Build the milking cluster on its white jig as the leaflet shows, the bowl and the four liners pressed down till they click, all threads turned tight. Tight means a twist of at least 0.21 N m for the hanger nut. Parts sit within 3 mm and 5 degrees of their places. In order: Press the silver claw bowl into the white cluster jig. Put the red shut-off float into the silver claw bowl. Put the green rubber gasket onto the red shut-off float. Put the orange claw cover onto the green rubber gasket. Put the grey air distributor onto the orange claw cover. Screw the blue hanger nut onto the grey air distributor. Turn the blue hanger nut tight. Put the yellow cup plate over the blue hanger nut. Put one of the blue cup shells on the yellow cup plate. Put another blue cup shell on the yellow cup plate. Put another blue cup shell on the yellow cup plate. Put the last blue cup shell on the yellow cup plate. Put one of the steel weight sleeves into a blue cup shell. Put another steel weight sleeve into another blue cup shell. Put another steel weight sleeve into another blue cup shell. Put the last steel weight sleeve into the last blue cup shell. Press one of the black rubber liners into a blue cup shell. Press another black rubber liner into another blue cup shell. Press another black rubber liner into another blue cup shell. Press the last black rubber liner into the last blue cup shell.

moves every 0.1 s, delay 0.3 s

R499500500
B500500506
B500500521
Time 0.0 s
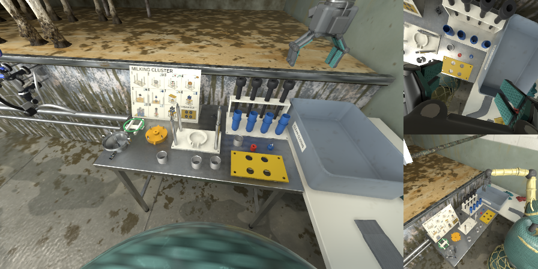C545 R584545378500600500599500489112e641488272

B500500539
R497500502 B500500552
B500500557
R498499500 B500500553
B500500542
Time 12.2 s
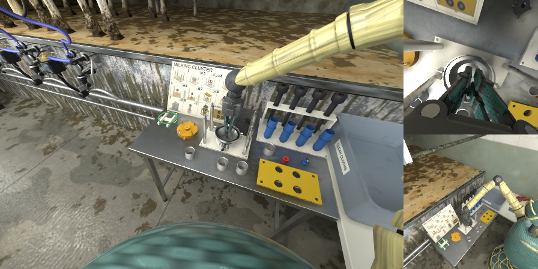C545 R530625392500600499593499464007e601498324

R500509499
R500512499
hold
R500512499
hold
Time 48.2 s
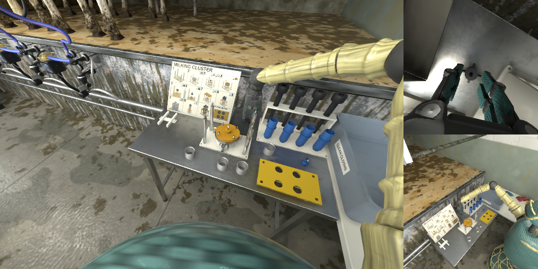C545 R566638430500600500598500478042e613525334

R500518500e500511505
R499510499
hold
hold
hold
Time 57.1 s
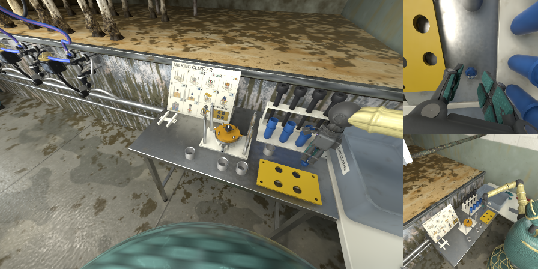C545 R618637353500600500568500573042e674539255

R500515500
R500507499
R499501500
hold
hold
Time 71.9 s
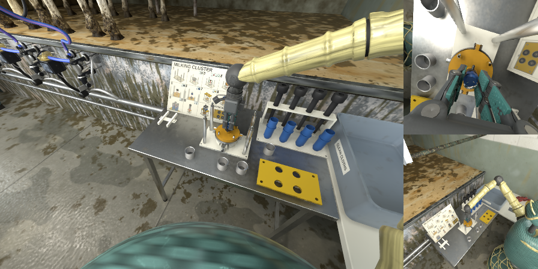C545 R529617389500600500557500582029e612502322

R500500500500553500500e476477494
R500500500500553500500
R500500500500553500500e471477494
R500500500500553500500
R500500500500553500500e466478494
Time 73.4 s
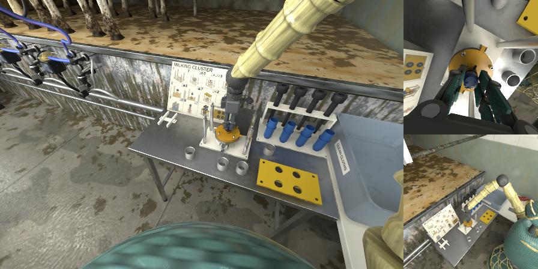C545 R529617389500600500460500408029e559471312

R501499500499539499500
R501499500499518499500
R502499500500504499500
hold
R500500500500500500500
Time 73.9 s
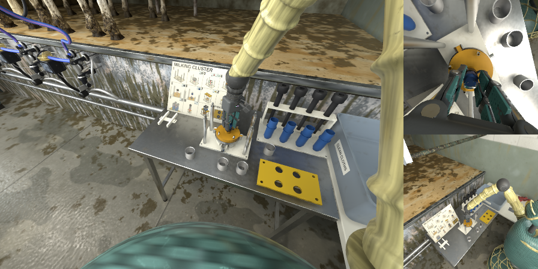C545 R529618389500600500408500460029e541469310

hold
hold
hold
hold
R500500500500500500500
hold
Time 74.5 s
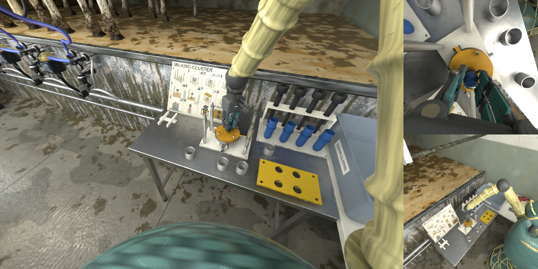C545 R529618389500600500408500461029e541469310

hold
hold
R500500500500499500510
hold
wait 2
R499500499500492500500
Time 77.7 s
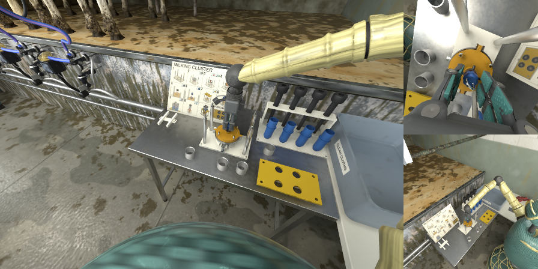C545 R529617389500600500512500599039e617510323

R500500500500447500500
R500500500500448500500e509517503
R499500500500447500500
R500500500500447500500e508517503
R500500499500447500500
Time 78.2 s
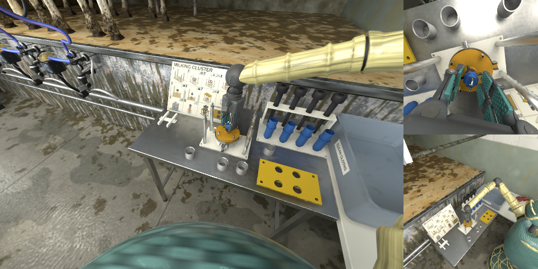C545 R529618389500600500424500565039e623519325

R499500500500447500500e507515502
R499500500500454500500
R500500500500473500500
hold
hold
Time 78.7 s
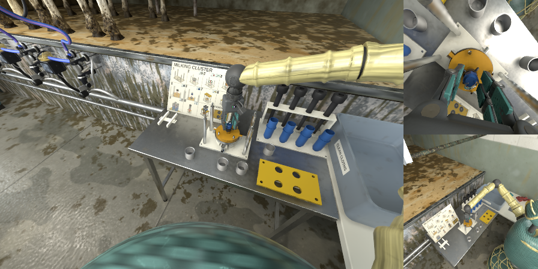C545 R529617389500600500403500474039e626527326

hold
R499500500500500500485
hold
hold
hold
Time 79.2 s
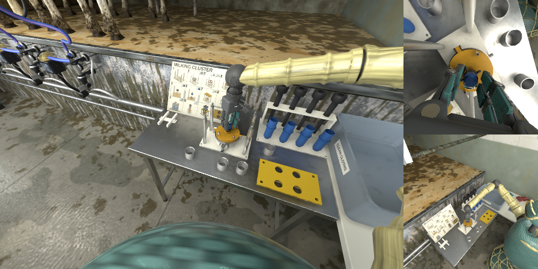C545 R529618389500600500408500460038e626527326

R500500500500507500500
R500500500500527500492e499496499
R500500500500544500500
R500500500500552500500e494487498
R499500500500553500500
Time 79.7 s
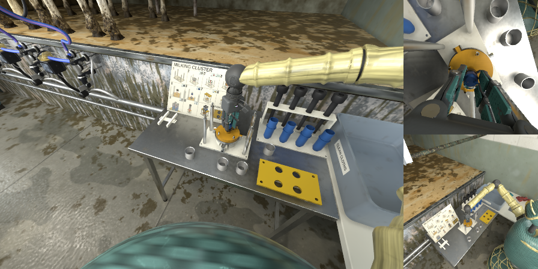C545 R529618389500600500405500468029e626526326

R499500500500553500500e493486498
R500500500500552500500
R500500500500553500500e492485497
R500500500500554500500
R500500500500553500500e490483497
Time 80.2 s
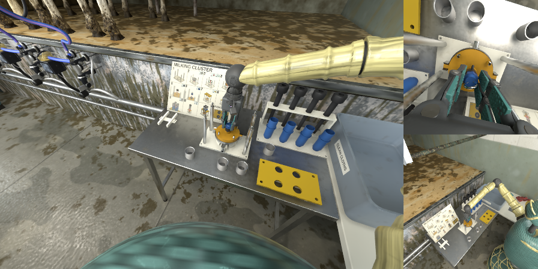C545 R529618389500600500419500558029e622518324

R500500500500553500500
R500500500500553500500e488482497
R500500500500553500500
R500500500500553500500e485481497
R500500500500553499500
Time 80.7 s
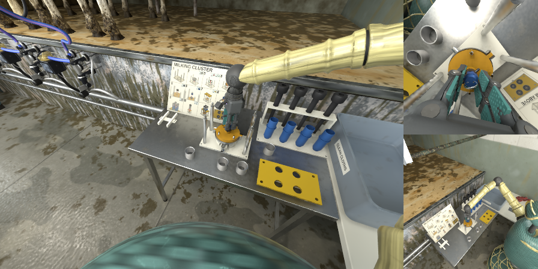C545 R529618389499600500504500600029e617509323

R500500500500552499500e480478496
R500500500500553500500
R500500500500553500500e477477495
R500500500499553500500
R500500500499553500500e472477495
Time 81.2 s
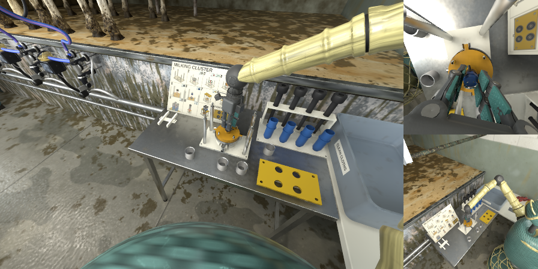C545 R529618389499600501585500553029e607497321

R500499500499553500500e470477495
R500499500500552500500e468478494
R500499500500552499500
R500499500500553499500e463479493
R500499500500553499500
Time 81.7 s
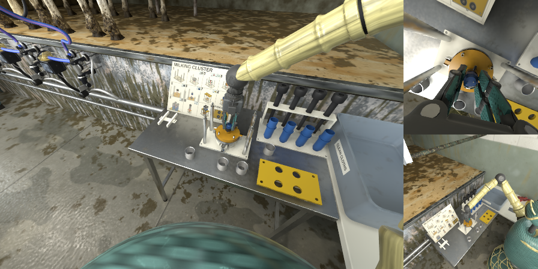C545 R529618389500600500591501458029e592485318

R501499500500553499500
R501499500500553499500e458483493
R501499500500553499500
R501499500500548499500
R501499500500536499500
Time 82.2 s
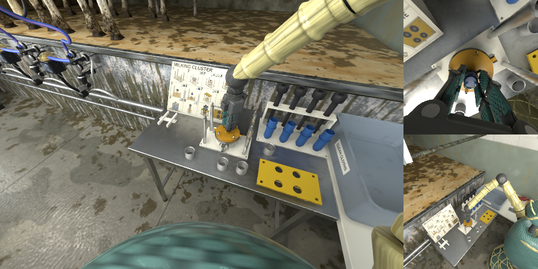C545 R529618389500600500516500401029e572475315

R501499500500523499500e481496497
R501499500499518499500
R501499500499517499500
R501499500499517499500
R501499500499521499500
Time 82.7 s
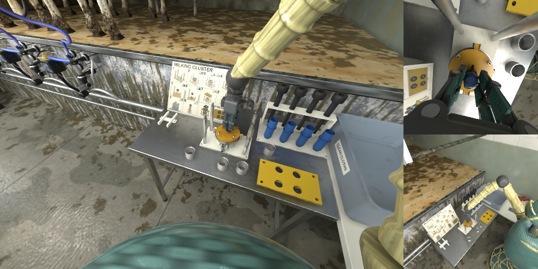C545 R529618389500600500449500414029e557471312

R501499500500534499500e472497496
R501499500500540499500
R501499500499526499500
hold
hold
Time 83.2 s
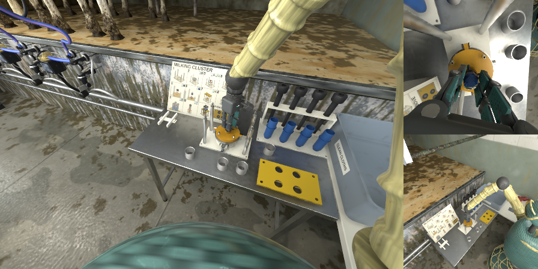C545 R529618389500600500415500447029e545470311

R500500500500500500500
hold
hold
hold
hold
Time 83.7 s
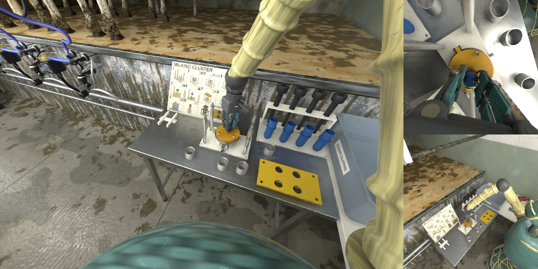C545 R529618389500600500408500461029e542470311

R500500500500500500500
hold
hold
hold
R500500500500500500510
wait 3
R500500500500491500500
R500499499500470500500
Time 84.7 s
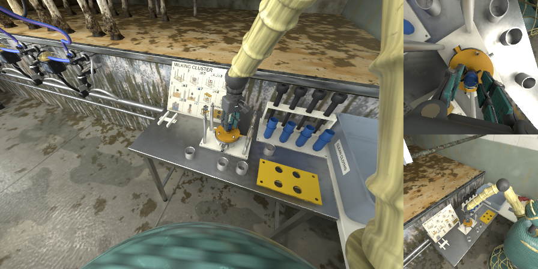C545 R529618389500600500408500461039e542470311

R501499499500454500500e539502505
R501499500500448500500
R500500500500447500500e544508507
R499500500500447500500
R499500500500447500500e544513507
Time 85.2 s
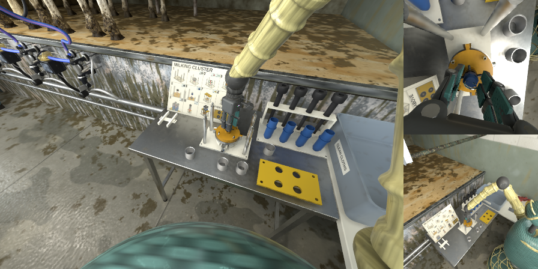C545 R529618389500600500444500417039e555471312

R500499500499448500500
R500500500499448500500e543517508
R499500500500448500500
R499501500500448501500e540521507
R499500500500447500500
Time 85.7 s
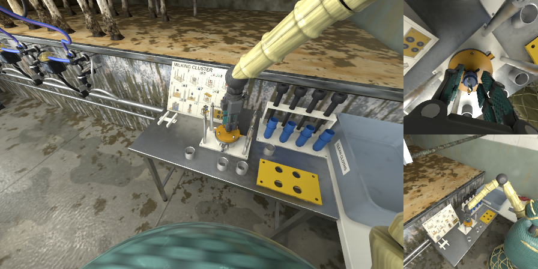C545 R529618389501600500538500408039e578478316

R500500500500447500500e537524507
R499500500500447500500
R500500500500448500500e532525506
R499500500500448500500
R499500499500447500500e527526506
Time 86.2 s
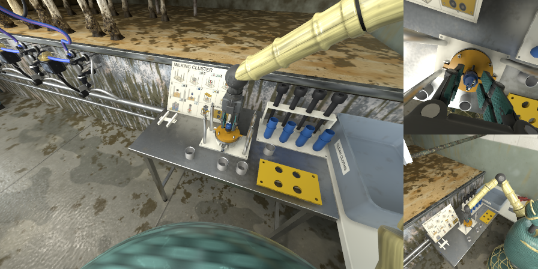C545 R529618389500600501598500481039e598489319

R499500499500447500500
R500501500499447500500e522524505
R500500500499448500500
R499500500500447500500e518522504
R499500500500447500500
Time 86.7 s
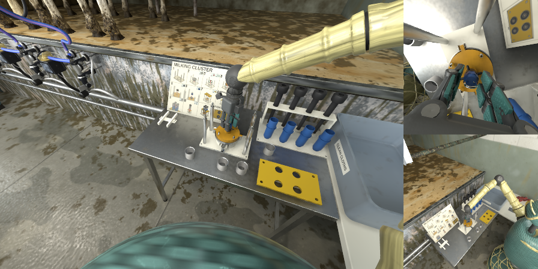C545 R529618389500600500571500571039e611502322

R500501499500447500500e515521504
R500500500500448500500
R500500500500447500500e512519503
R499499500500447500500
R499500500500447500500e510518503
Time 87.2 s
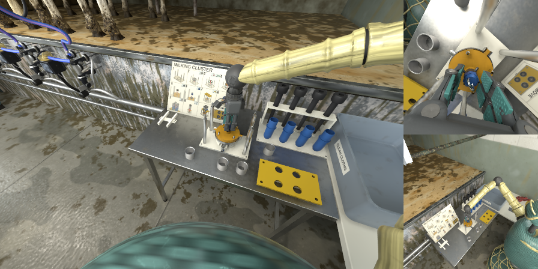C545 R529618389500600500481500598039e619513324

R499500500500448500500
R500501500500448500500e509517502
R500500499500447500500
R500500499500447500500e507515502
R499500500500447500500
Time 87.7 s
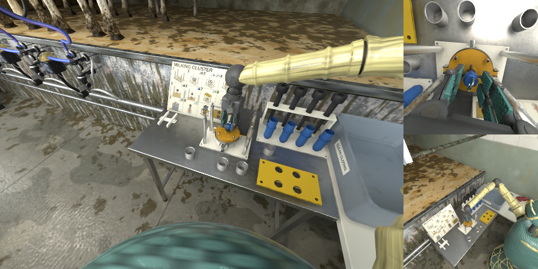C545 R529618389500600500408500539039e624522325

R499501500500455500500e505513502
R500500500500475500500
hold
hold
R499499500500500500500
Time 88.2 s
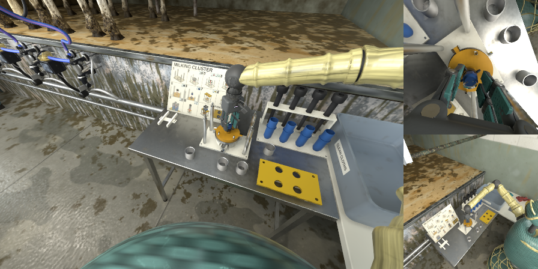C545 R529618389500600500408500460039e627528326

hold
hold
R500500500500500500485
hold
hold
hold
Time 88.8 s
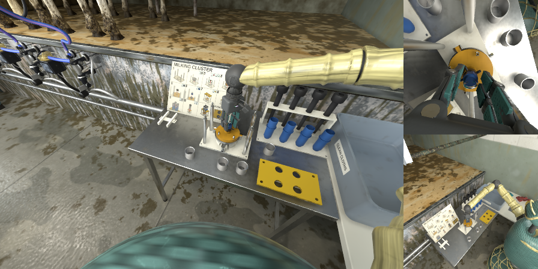C545 R529617389500600500408500460033e627528326

R499500500500508500500
R499500500500528500492e497494500
R499500500500544500500
R500500500500551500500e494487498
R500500500500552500500
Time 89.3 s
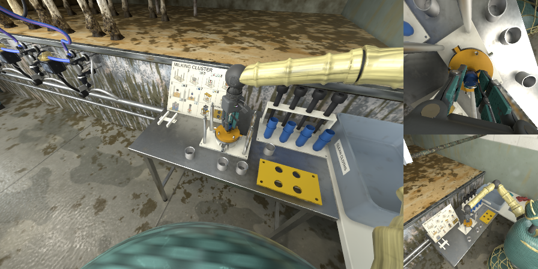C545 R529618389500600500403500477029e626527326

R500500500500552500500e494487498
R499500500500552500500
R499500500500552500500e492486498
R499500500500552500500
R500500500500552500500e491484497
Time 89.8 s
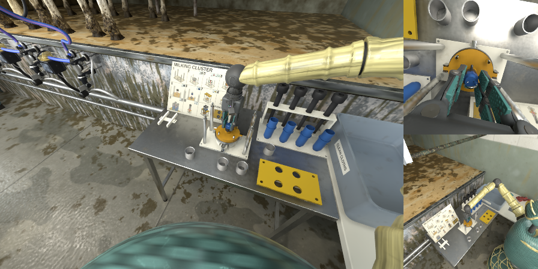C545 R529618389500600500425500566029e623519325

R500500500500552500500
R500500500500552500500e489483497
R500500500500552500500
R500500500500552500500e486480496
R500500500500552500500e485480496
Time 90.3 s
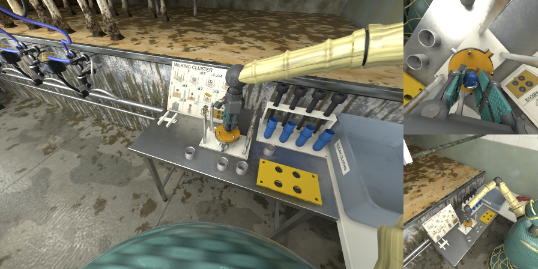C545 R529618389500600500511500599029e617510323

R500500500500552500500
R500500500500552500500e480478496
R500500500500552499500e480479496
R500500500500552499500
R500500500499551500500e473477495
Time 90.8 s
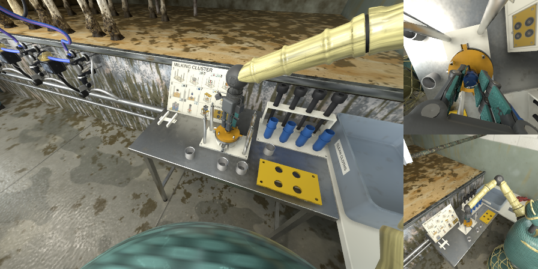C545 R529618389499600501588501548029e609499321

R500500500499551500500e472477495
R500500500500552500500e470478495
R500500500500553499500
R500500500500552499500e465479494
R500500500500551499500
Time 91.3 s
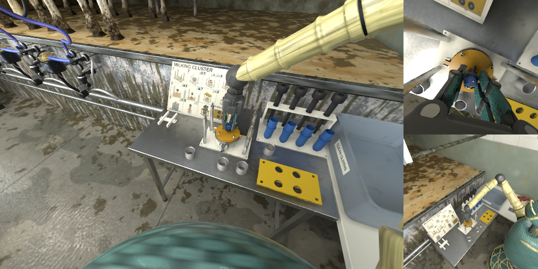C545 R529618389499600500590501455029e595487319

R501500500500551499500
R501500500500552499500e459482493
R501500500500552499500
R501500500500552499500e457486494
R501500500499551499500
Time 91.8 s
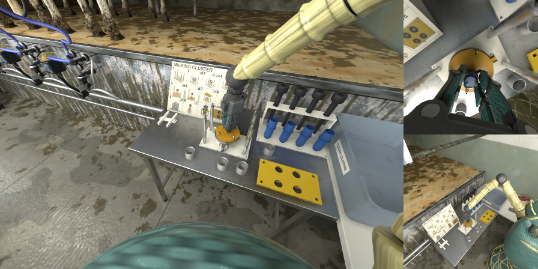C545 R529618389500600500515500401029e576476315

R501500500499551499500
R501499500499552499500e454492493
R501499500499544499500
R501499500499524499500
hold
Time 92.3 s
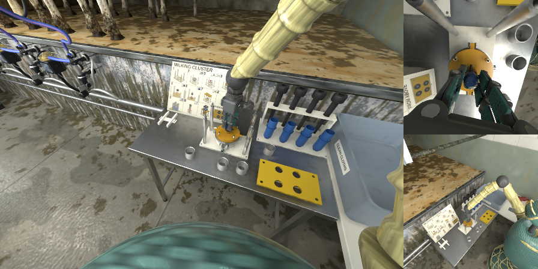C545 R529618389499600500427500431029e554471312

R501499500500501499500
Re501500500
hold
hold
R500500500500500500500
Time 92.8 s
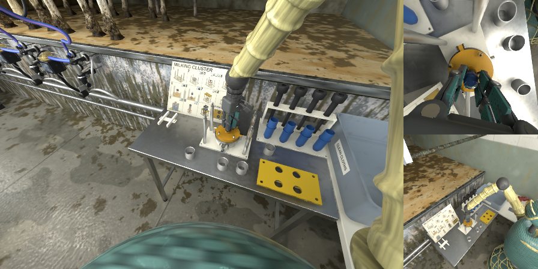C545 R529618389500600500414500449029e548470311

hold
hold
hold
R500500500500500500500
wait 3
R500500500500499500510
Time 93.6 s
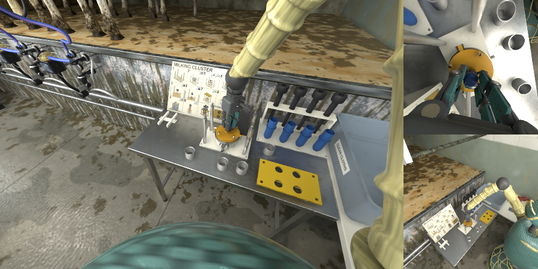C545 R529618389500600500413500451029e548470311

hold
R500500500500500500500
hold
R499500500500497500500
R500499500500478499500
R501499499500458499500e532504505
R501500499500449500500
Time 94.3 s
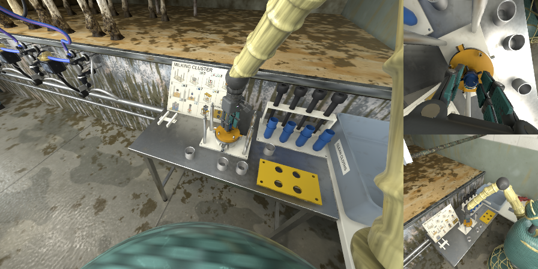C545 R529618389500600500413500450039e548470311

R501500500500447500500e544510507
R499500500500447500500
R499500500499448500500e544515507
R500500500499447500500
R500500500500447500500e542518508
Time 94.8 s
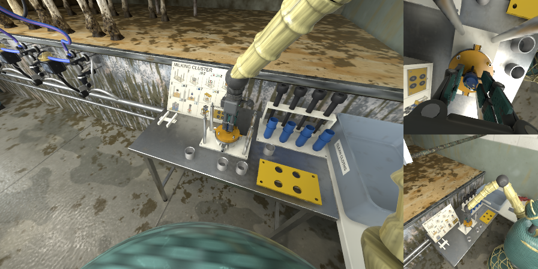C545 R529618389501600500467501406039e563473314

R499500500500447500500
R499500500500448500500e538522507
R499501500500447500500
R500500500500450501500e534523506
R500500499500468500500
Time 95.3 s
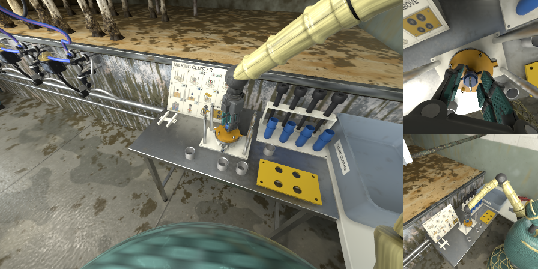C545 R529618389501600500567500426039e590484318

R500500499500487500500
hold
hold
R500500500500501500485
hold
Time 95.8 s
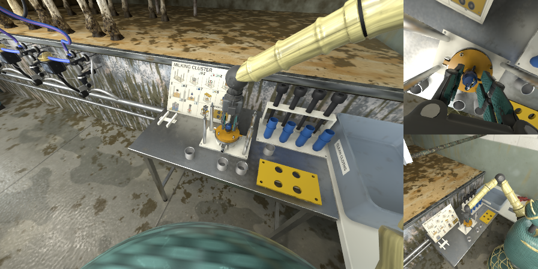C545 R529618389500600501597500477039e599490319

hold
hold
R500500500500502500500
R500500500500518500492e490494498
R500500500500537500500
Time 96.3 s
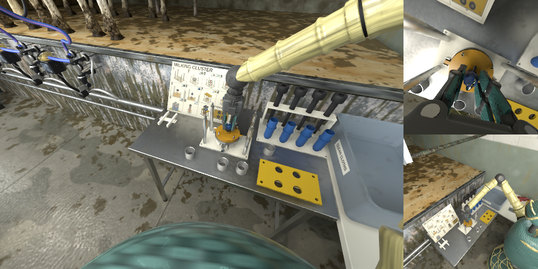C545 R529618389500600501597500476029e599490319

R500500500500547500500e471480495
R500500500500548500500
R501500500500549500500e466481494
R501500500500549500500
R501500500500543499500e467485494
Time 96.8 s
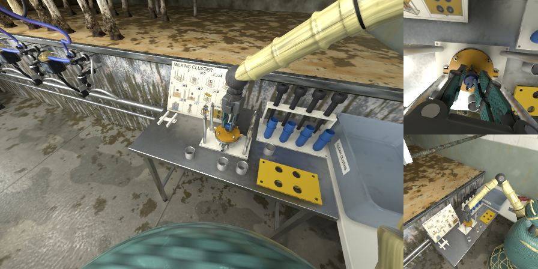C545 R529618389500600501571501430029e588482317

R501499500500536499500
R501499500500530499500
R501499500500526499500
R501499500500521499500
R501499500500516499500e488496498
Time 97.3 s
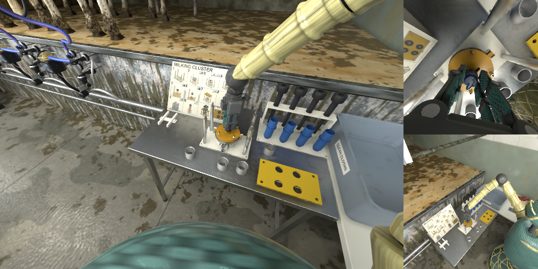C545 R529618389500600500501500400029e572475315

R501499500500513499500
R501499500500511500500
R501499500500510500500
R501499500500509499500
R501499500500506499500
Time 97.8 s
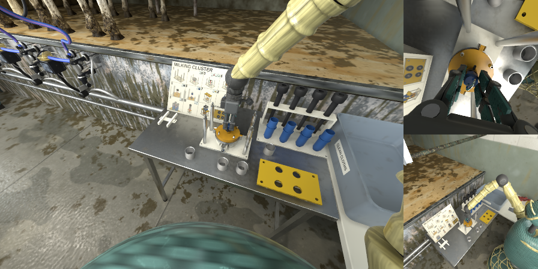C545 R529618389500600500469500405029e565473314

hold
hold
R502499500500501500540
R501499500500501500540
R501499500500501499540
